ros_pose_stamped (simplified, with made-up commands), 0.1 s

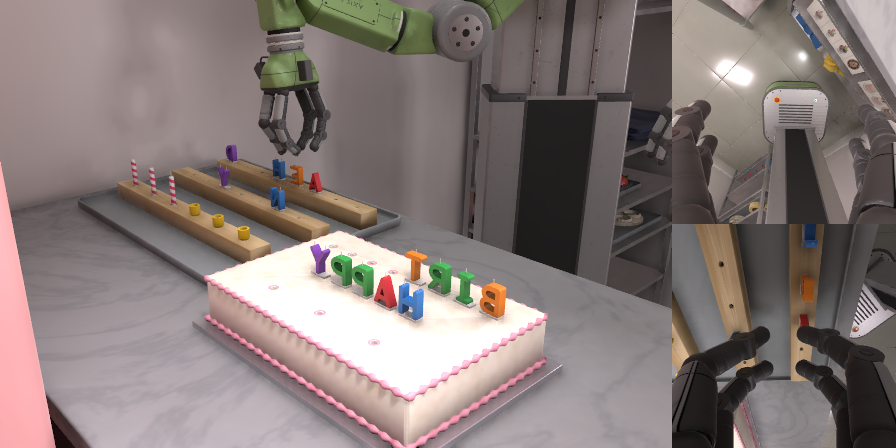R 190 -493 121, 10 10 -99, -69 73 1, 23, tips 18 -20 147, 18 20 147, -18 19 147, -18 -19 147. L 378 87 159, 0 0 -100, 0 -100 0, 126, tips 18 74 147, 18 -74 147, -18 -74 147, -18 74 147. Base. Camera 1308 -376 414, -93 -5 -36, -4 100 -1
right_pose: {position: {x: 0.1896, y: -0.4925, z: 0.1215}, orientation: {x: -0.370, y: 0.927, z: 0.029, w: 0.064}}
right_gripper: {position: 0.0234}
right_thumb: {thumb_x: 0.0184, thumb_y: -0.0198, thumb_z: 0.1467}
right_index: {index_x: 0.0184, index_y: 0.0196, index_z: 0.1465}
right_middle: {middle_x: -0.0184, middle_y: 0.0188, middle_z: 0.1466}
right_ring: {ring_x: -0.0184, ring_y: -0.0188, ring_z: 0.1466}
left_pose: {position: {x: 0.3777, y: 0.0870, z: 0.1594}, orientation: {x: -1.000, y: 0.000, z: 0.001, w: 0.000}}
left_gripper: {position: 0.1261}
left_thumb: {thumb_x: 0.0184, thumb_y: 0.0740, thumb_z: 0.1466}
left_index: {index_x: 0.0184, index_y: -0.0741, index_z: 0.1465}
left_middle: {middle_x: -0.0184, middle_y: -0.0741, middle_z: 0.1465}
left_ring: {ring_x: -0.0184, ring_y: 0.0741, ring_z: 0.1465}
base: {forward: 0.0000, left: 0.0000, turn_left: 0.000}

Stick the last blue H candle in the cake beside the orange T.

right_pose: {position: {x: 0.1395, y: -0.5138, z: 0.1148}, orientation: {x: -0.370, y: 0.927, z: 0.020, w: 0.049}}
right_gripper: {position: 0.0231}
right_thumb: {thumb_x: 0.0184, thumb_y: -0.0202, thumb_z: 0.1463}
right_index: {index_x: 0.0184, index_y: 0.0202, index_z: 0.1467}
right_middle: {middle_x: -0.0184, middle_y: 0.0189, middle_z: 0.1468}
right_ring: {ring_x: -0.0184, ring_y: -0.0189, ring_z: 0.1468}
left_pose: {position: {x: 0.3779, y: 0.0868, z: 0.1594}, orientation: {x: -1.000, y: 0.000, z: 0.000, w: 0.000}}
